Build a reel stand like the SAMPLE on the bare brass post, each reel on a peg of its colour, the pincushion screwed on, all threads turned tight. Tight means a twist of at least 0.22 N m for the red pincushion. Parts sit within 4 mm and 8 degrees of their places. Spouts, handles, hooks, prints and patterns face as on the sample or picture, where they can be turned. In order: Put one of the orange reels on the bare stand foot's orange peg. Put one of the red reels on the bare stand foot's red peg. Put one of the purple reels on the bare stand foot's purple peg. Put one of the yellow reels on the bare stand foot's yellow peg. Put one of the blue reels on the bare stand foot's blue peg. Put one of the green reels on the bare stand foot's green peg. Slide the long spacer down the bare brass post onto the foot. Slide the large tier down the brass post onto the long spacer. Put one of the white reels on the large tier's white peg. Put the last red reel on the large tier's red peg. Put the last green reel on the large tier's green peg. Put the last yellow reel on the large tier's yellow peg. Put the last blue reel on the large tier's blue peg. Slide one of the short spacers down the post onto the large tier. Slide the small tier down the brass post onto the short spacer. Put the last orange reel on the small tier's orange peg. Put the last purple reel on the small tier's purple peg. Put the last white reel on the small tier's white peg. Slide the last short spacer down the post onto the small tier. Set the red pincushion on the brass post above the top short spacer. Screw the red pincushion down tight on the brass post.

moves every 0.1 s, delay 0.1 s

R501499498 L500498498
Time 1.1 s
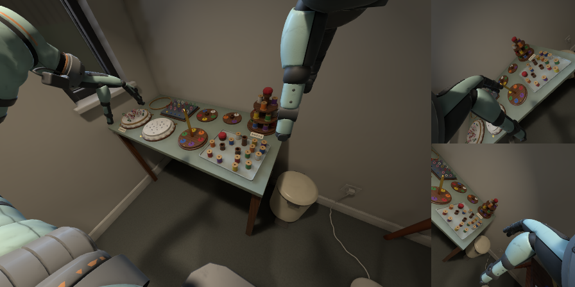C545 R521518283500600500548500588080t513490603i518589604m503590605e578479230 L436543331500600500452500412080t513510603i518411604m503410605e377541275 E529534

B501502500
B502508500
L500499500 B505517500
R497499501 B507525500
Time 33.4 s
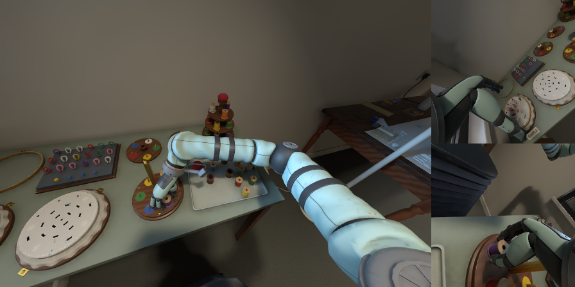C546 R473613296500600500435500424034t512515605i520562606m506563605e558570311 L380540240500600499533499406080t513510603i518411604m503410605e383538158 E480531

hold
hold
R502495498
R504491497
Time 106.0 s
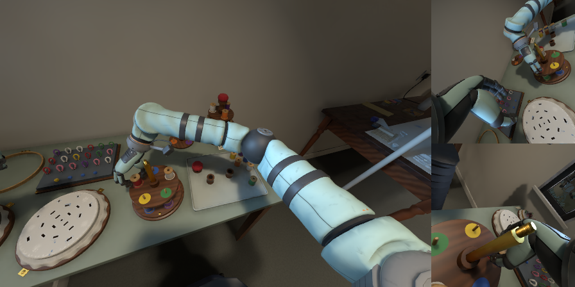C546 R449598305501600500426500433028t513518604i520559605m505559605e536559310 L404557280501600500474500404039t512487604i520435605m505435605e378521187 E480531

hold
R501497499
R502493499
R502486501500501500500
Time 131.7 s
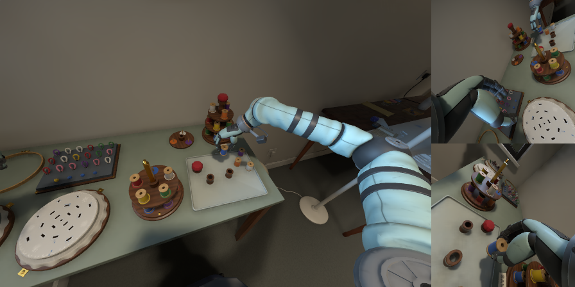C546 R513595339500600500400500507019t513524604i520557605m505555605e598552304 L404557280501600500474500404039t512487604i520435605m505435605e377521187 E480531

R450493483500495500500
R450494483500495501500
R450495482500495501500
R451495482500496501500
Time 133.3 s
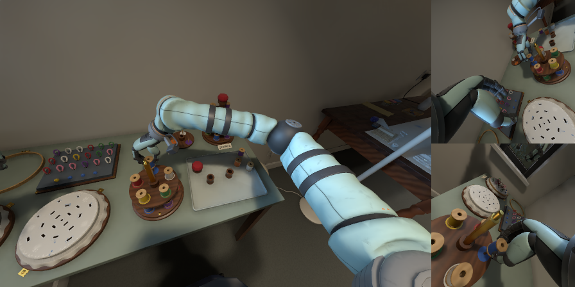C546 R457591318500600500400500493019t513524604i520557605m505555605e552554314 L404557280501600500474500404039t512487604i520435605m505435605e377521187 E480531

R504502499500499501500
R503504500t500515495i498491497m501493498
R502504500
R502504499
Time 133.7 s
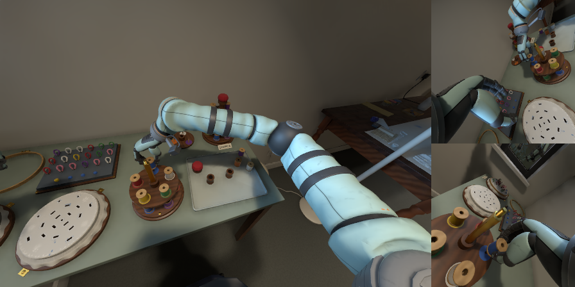C545 R457592318499600500400499492019t513524604i520557605m505555605e553555314 L404557280501600500474500404039t512487604i520435605m505435605e377521187 E480531

R501504499
R501504499
R501504499
R501504499
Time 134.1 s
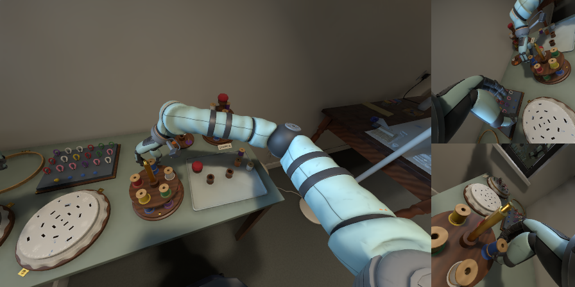C545 R457595318499600500400499492019t512524604i520556605m506555605e553557314 L404557280501600500474500404039t512487604i520435605m505435605e377521187 E480531

R501504499t501512497i499494499m499495498
R501504499t500504499i500498499m500498499
R501504500t500499500i500501500m500501500
Rt500499500i500501500
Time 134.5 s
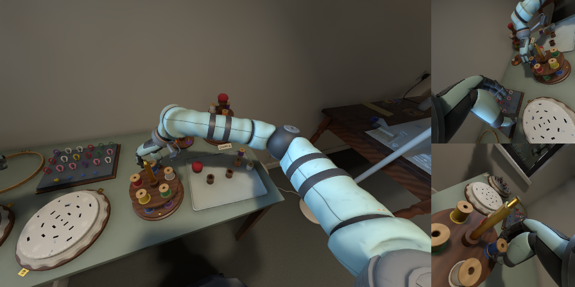C545 R457598318499600500400499492020t512523604i520557605m506555605e553558314 L404557280501600500474500404039t512487604i520435605m505435605e377521187 E480531

Rt500498500i500502500m500502500
R502498499t500498500i500502500m500502500
Rt500494500i500506500m500507500
Rt501492500i500507500m500508500
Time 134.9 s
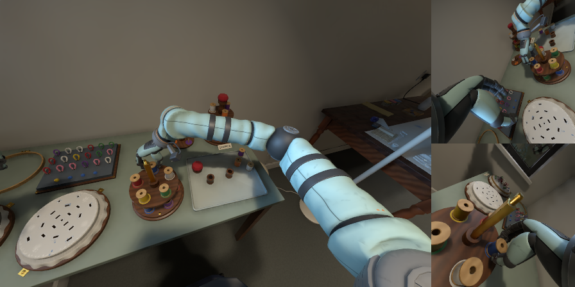C545 R457598318499600500400499492024t512521604i520559605m506558605e553559314 L404557280501600500474500404039t512487604i520435605m505435605e377521187 E480531

hold
hold
R501495499499500500500
R501490500498499500500
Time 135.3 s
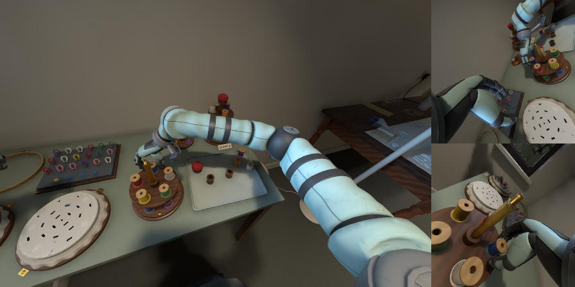C545 R457598318499600500400499492039t512513604i520565605m506565605e553559314 L404557280501600500474500404039t512487604i520435605m505435605e377521187 E480531

R504483501497499499500
R508479503496498499500
R519483506495498499500
R532491509493498499500
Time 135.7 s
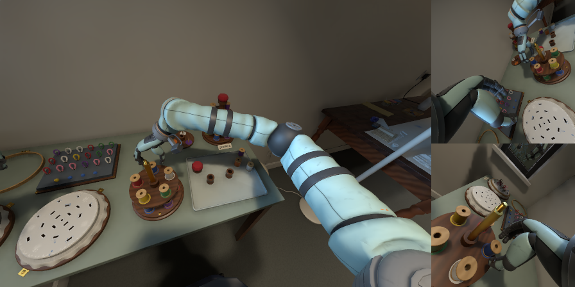C545 R460591319501600495401500489040t512513604i520566605m506565605e556555315 L404557280501600500474500404039t512487604i520435605m505435605e378521187 E480531

R542500510491497499500
R547507510491496499500
R548512508491496499500
R547515506491497499500
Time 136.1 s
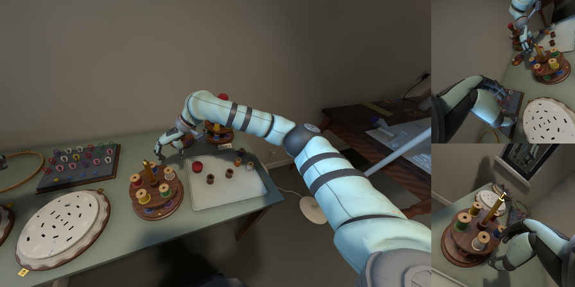C546 R478593323502598482401500485040t512513604i520566605m506565605e570558313 L404557280501600500474500404039t512487604i520435605m505435605e377521187 E480531

R546519504492497498500
R544523503492497498500
R540526501493497498500
R534526499495498499500
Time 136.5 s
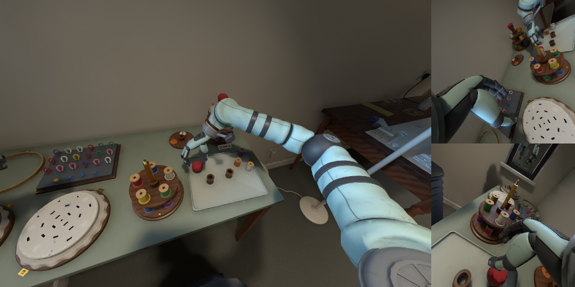C545 R497602325505595470402499481040t512513604i520566605m506565605e582563309 L404557280501600500474500404039t512487604i520435605m505435605e377521187 E480531

R522520498497499499500
R512511499498499499500
R505504499
hold
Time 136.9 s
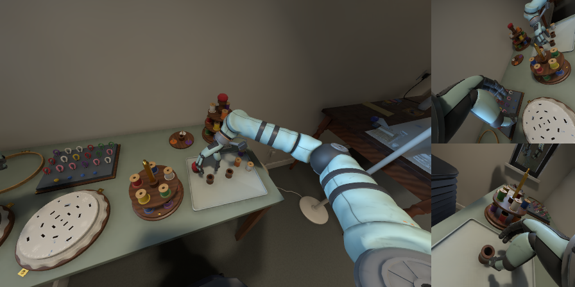C546 R506610325507594466402499479040t512513604i520566605m506565605e586566307 L404557280501600500474500404039t512487604i520435605m505435605e377521187 E480531

hold
hold
R500505496
R501512493t500504500i500498501m500497500
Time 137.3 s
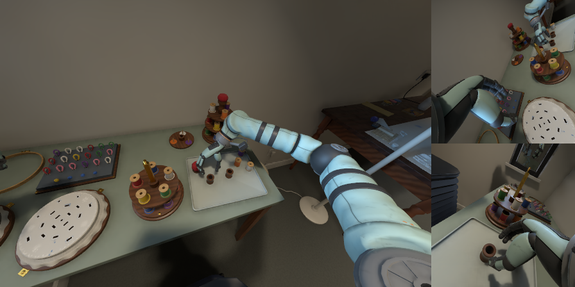C545 R506611324507594466402500479040t512513604i520566605m506565605e586566307 L404557280501600500474500404039t512487604i520435605m505435605e377521187 E480531

R502514493t500506500i500496501m500495500
R501513494i500495500m500495500
R501509495t500505500i500494500m500495500
R501506496t500504500i500494500m500495500
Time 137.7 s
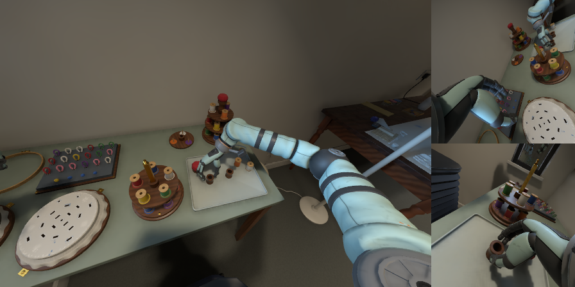C546 R506617322507594466402500479028t513519604i520560605m506560605e587570305 L404557280501600500474500404039t512487604i520435605m505435605e377521187 E480531

R501502498t500504500i500495500m500495500
Rt500499500i500494500m500494500
R501499499t500503499i500497499m499498499
Rt501511497i499496498m499497498
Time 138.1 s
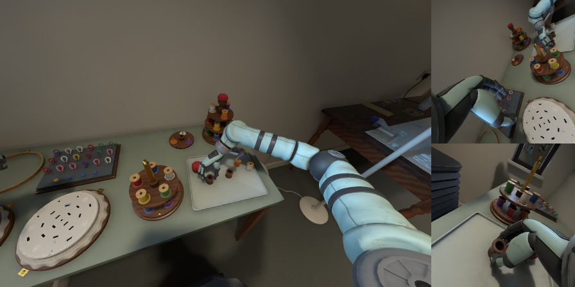C545 R506618322507594466402500479024t512518605i520556606m506555606e587570305 L404557280501600500474500404039t512487604i520435605m505435605e377521187 E480531

Rt502518495i499495498m499496497
Rt502518495i499493498m500494497
Rt501515496i499492498
Rm500493498
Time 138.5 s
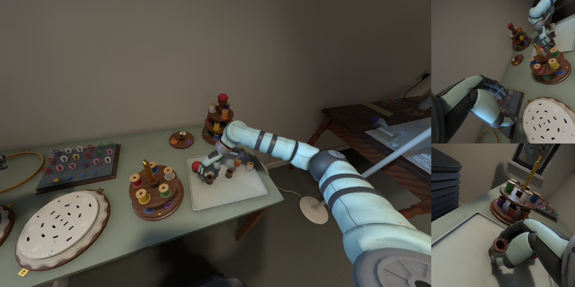C546 R506618321507594466402500479021t513522604i520557605m505556605e587570305 L404557280501600500474500404039t512487604i520435605m505435605e377521187 E480531

R500496499
R498491498
R492482496
R484471494
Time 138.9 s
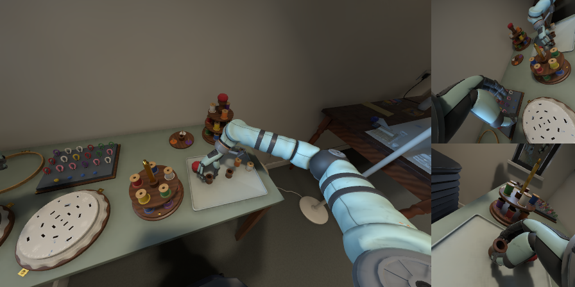C546 R504614321507594467402500479021t513522604i520556605m505556605e586569306 L404557280501600500474500404039t512487604i520435605m505435605e377521187 E480531

R477462491e486480511
R473456489e483477513
R473453489
R474452490
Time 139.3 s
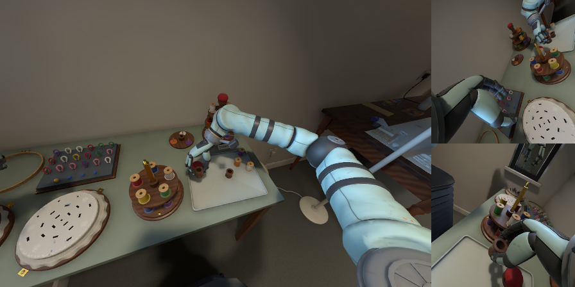C546 R493596317507594467402500479021t513522604i520556605m505556605e580559311 L404557280501600500474500404039t512487604i520435605m505435605e377521187 E480531

R474451491
R475450490
R473453489
R468458488
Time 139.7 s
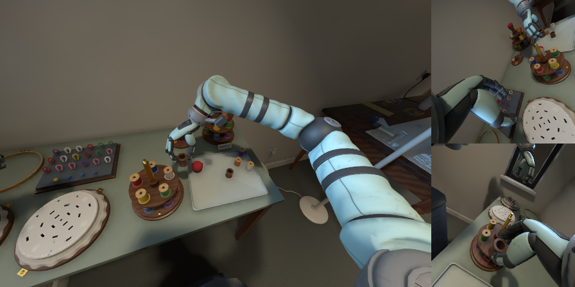C546 R483577313507594467402500479021t513522604i520556605m505556605e572550314 L404557280501600500474500404039t512487604i520435605m505435605e377521187 E480531

R462467486
R457479484
R462490486
R477496491
